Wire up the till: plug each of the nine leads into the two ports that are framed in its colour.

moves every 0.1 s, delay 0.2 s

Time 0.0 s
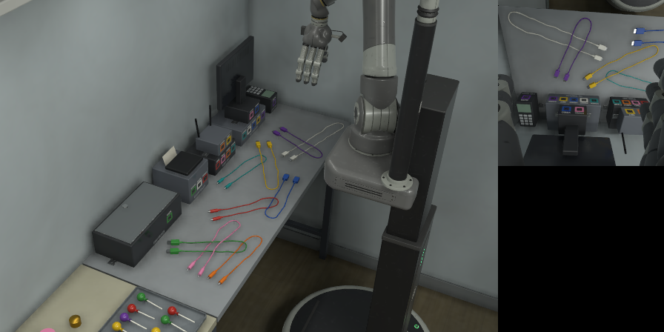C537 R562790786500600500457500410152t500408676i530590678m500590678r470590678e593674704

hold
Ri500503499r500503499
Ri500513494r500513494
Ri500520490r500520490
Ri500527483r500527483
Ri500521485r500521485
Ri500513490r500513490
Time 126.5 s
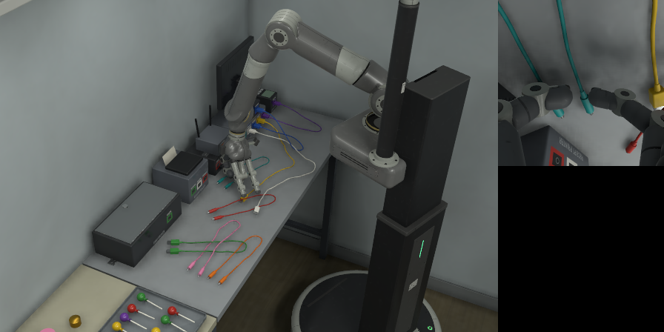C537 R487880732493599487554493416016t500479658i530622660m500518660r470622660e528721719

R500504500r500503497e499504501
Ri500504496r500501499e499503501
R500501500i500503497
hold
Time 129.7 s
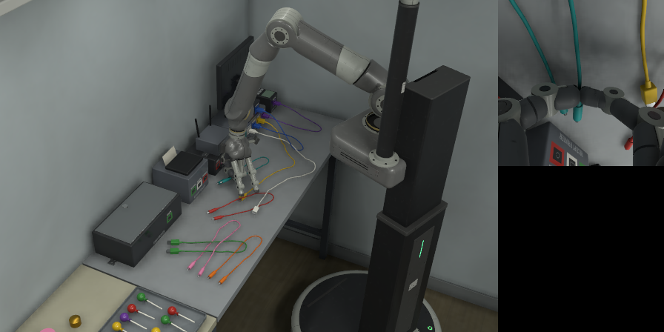C537 R487878732492599487554493416000t500487659i530613666m500507661r470606670e528720719

Ri500500499
Rr500501500
Ri500502498
hold
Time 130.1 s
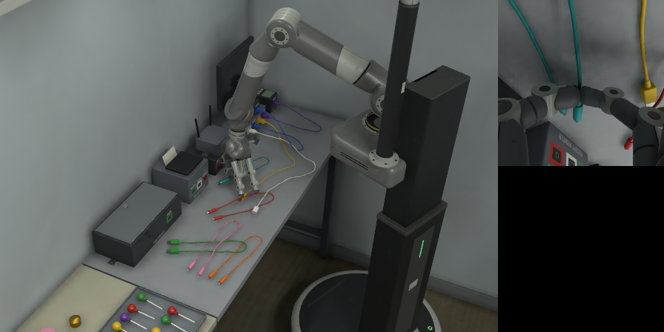C537 R487878732492599487554493416000t500487659i530611668m500507661r470607670e528720719

R500502500
R500506500
R501509500
R501509500
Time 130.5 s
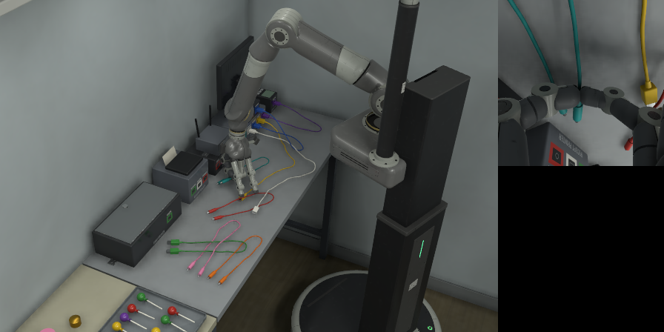C537 R487878732492599487554493416000t500487659i530609670m500507661r470608670e528720719

R500506500
R500504501t500502498i500507495m500496497r500499501
Rt500499499i500508494m500501498r500504497
R499502501t500495499i500515488m500507499r500510492
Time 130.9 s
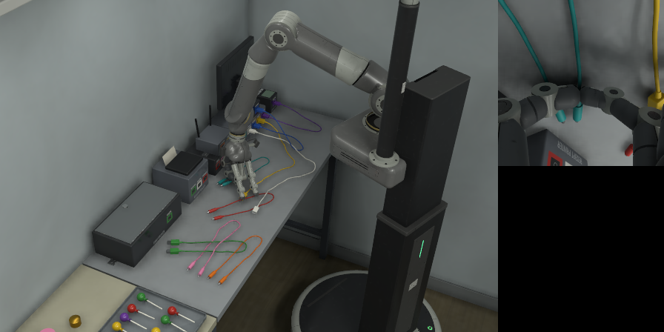C537 R487881732493599486554492416000t500487659i530609669m500507661r470612667e527723720

Rt500494499i500511491m500509499r500511491
R500500500t500495500i500508493m500508500
Ri500504496
hold
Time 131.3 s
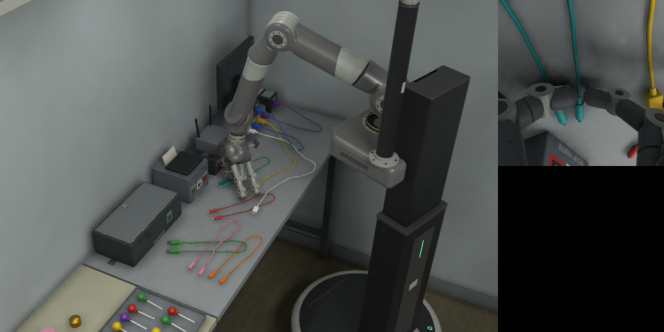C537 R487882732492599487554493416008t500483658i530622660m500514660r470623659e527723720

Ri500504496
hold
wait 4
R500495499500502500500t500494500m500505500
R500490497500503500500
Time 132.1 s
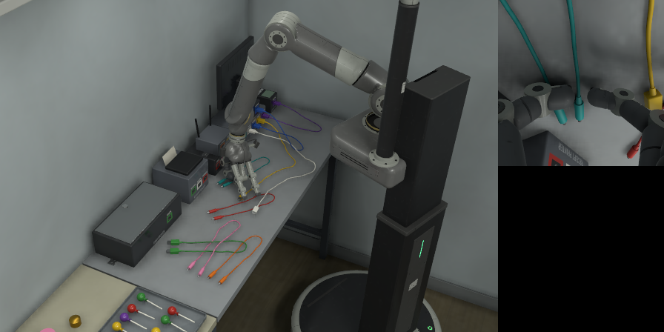C537 R487882732492599487554493416013t500481658i530621660m500517660r470625657e527723720

R498485496500505500500
R496482495499507500500t500498500m500502500
R495485496499507500500
R495490498500505500500
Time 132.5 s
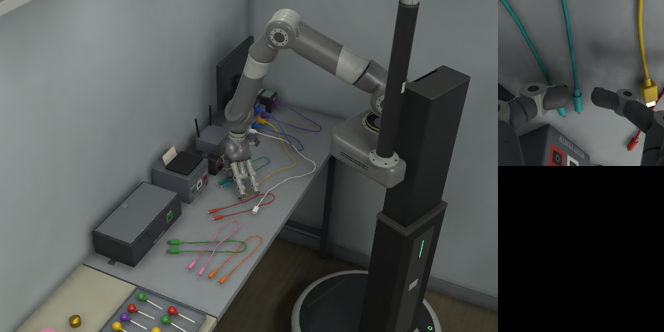C537 R487878731492599487550493413022t500476658i530621660m500521660r470625657e528720718

R497495499
R499498499500501500500
hold
R500500500
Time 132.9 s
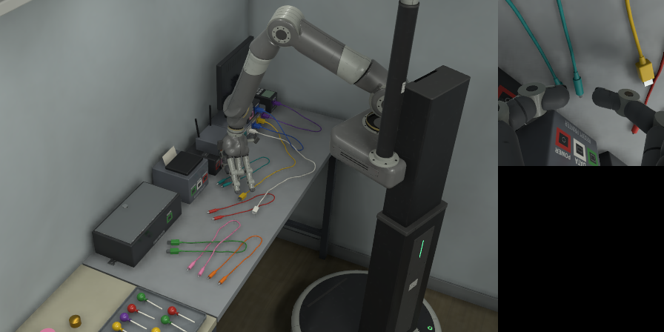C537 R485873730491599487543493410024t500475658i530621660m500522660r470625657e529716714

R500501501500499500500t500505500i500503497m500496500
R502504502500496500500t500506500m500495500
R503508503500493500500m500495500
R504513506500490500500t500501500m500498499r500499501
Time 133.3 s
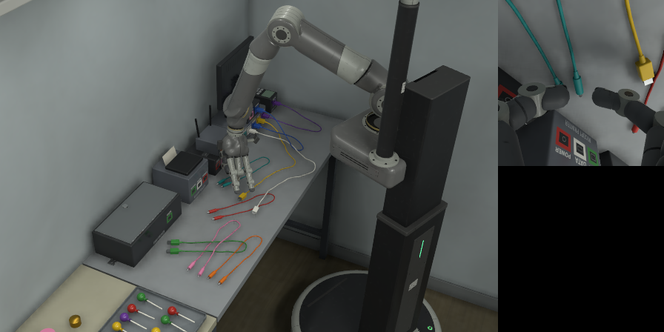C537 R485873730490599487543493410022t500476658i530621660m500522660r470625657e529717714

R505517507500488500500t500502499i500501499m500496498r500497503
R504517505500490501500t500498500i500504496m500499500r500499500
R503514503501495501500t500500499i500504497m500497499r500499500
R501509501501498500500t500501500i500506495m500500501r500502498
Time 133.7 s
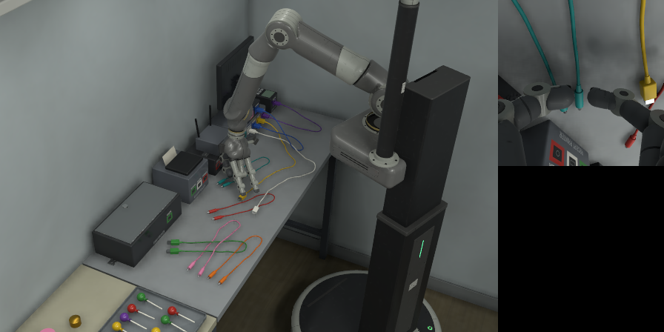C537 R487879732493599486555493417013t500480658i530620661m500517659r470624658e528721718

R500505500i500504496m500498500r500501499
Rt500503499i500498501m500496498r500496503
Rt500501501i500502498m500501501r500501500
R501501499
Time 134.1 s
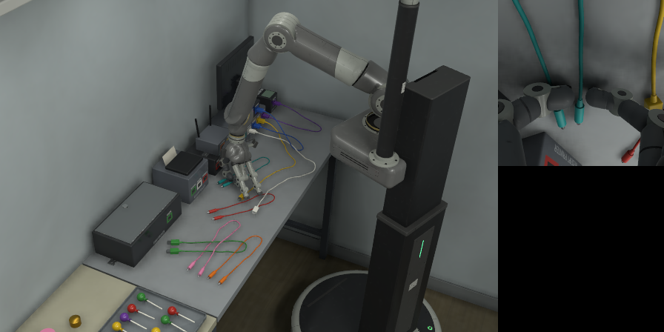C537 R487883733493599487560494420011t500481657i530623658m500515659r470624657e527725720

Rt500504501i500505495m500497502
Rt500505500
Rm500495499
Rt500504500m500494499
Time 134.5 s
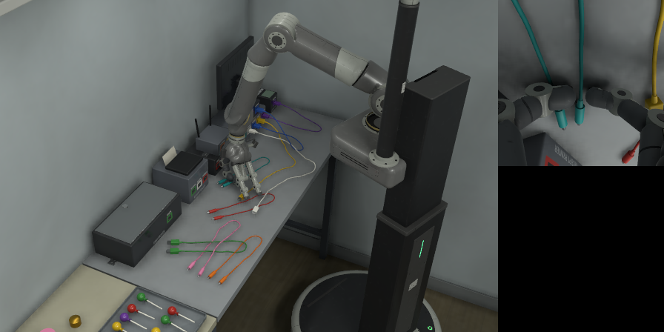C537 R487883733493599487560494420009t500483658i530621660m500514660r470625657e527724720

Rt500504501m500495500
R500501499m500495500
R500501500t500504500m500495500
Rt500502499i500504496m500496498r500499501
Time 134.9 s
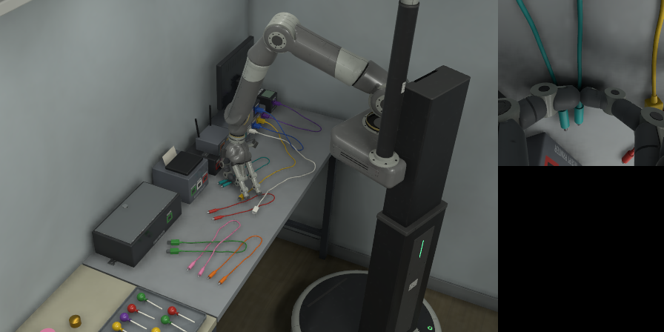C537 R487883733493599487560494420000t500487658i530620661m500508660r470625657e527724720

R500502499t500504497i500502498m500493495r500496504
Rt500506496i500497502m500490494r500493506
R501499499i500494505r500492507
R501494500i500493506r500490507
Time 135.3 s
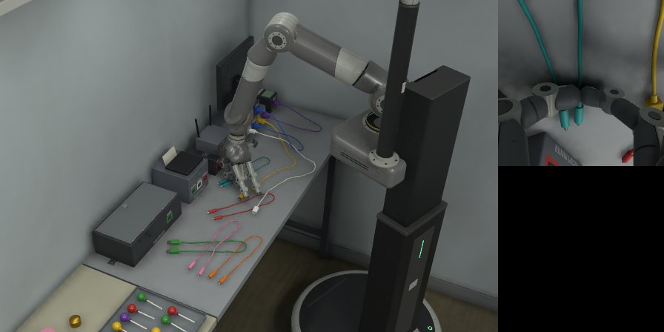C537 R487883733493599487560494420000t500488658i530619662m500508661r470624658e527724720

R500490500i500493505r500493505
R500487500t500505497m500491495r500494504
R500489500t500503498i500497502m500494497r500493505
R500495500r500496502
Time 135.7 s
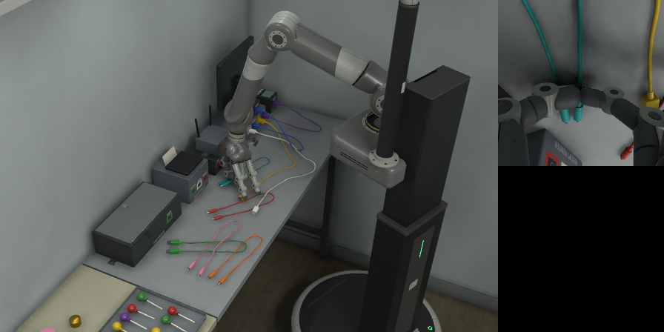C537 R487880733493599487560493420000t500488658i530611668m500508661r470611668e527722719

Ri500500499r500501499
Ri500502498
Ri500501499r500500499
R501496500499501501500i500498501r500499500
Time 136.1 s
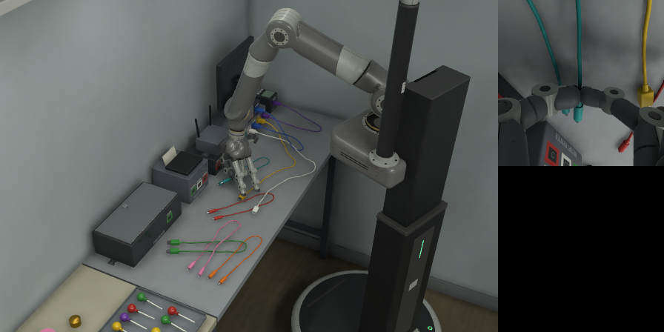C537 R487878733493599487560493420000t500488658i530608670m500508661r470606671e528720718

R502490500498502503500
R505479499496504505500i500498501
R508467498494506508500e533469532
R509456498493508511500e544462536
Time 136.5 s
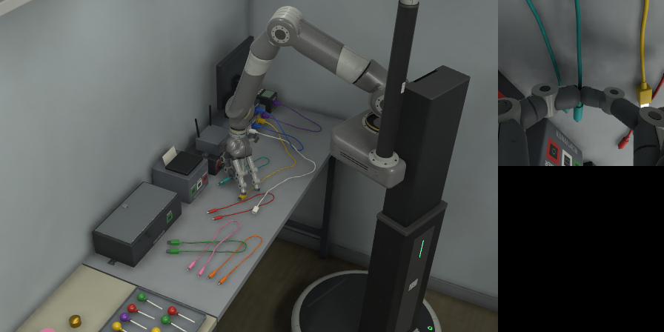C537 R488876733491599485559494419000t500488658i530607670m500508661r470607670e530718720

R511450498492509513500e549460529
R512448496492509514500t500504498i500498501m500493496r500498502e550461520
R511449495492508514500i500495503m500492495r500495503e552465517
R511449496493508513500t500505497i500492504m500491495r500492504
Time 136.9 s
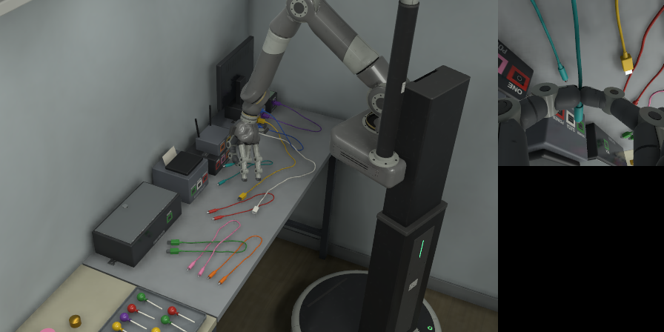C537 R491858731474594479550494413000t500488658i530607670m500508661r470607670e547703733

R511447497494509511500i500492504r500494503
R510443496495509509500t500506497i500494503m500490495r500494503
R507441495497508506500i500496502r500495502
R506441494499507503500m500490494r500496502
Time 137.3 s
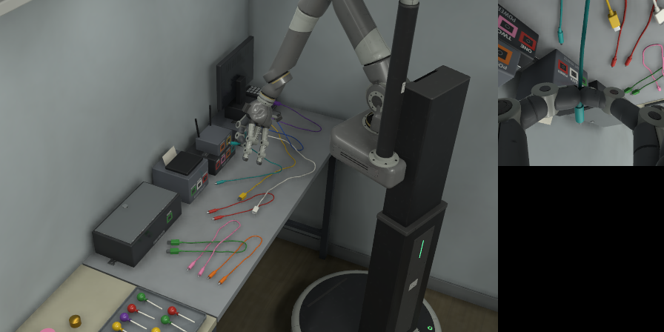C537 R496835730454585476538495408000t500488658i530599674m500508661r470600673e570687736

R506441494499506501500i500498501
R506441495499506500500
R505441495499506500500
R505442495499506500500r500499500
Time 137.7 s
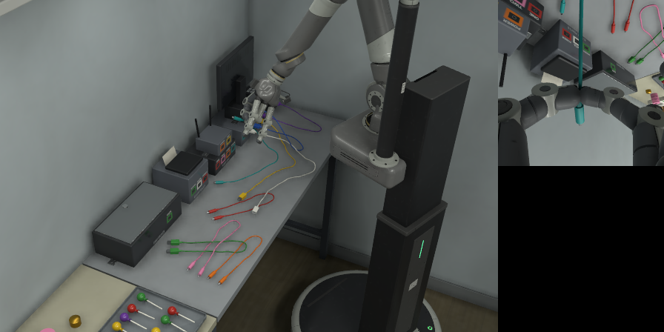C537 R499809728446582480528495404000t500488659i530596676m500507661r470596676e588672716

R506445497499507500500
R507451501500508500500
R509468508500509499500
R512488517499511499500
